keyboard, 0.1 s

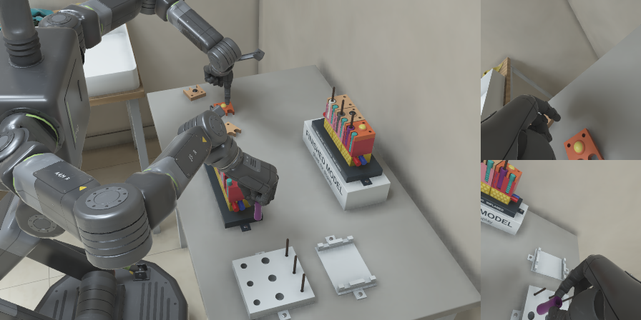R 31 834 777, 1 100 0, 100 -1 -5, 4, tips 15 33 124, 16 60 125, 7 44 65, -10 41 57, -21 40 52. L -60 962 1355, 0 100 0, 23 0 -97, 53, tips 15 0 125, 15 -93 126, 6 -44 74, -10 -40 66, -21 -39 60. Base. Camera 1037, -1 68 73, 100 1 0

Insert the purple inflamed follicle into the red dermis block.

R> a10 r5 w24 x4
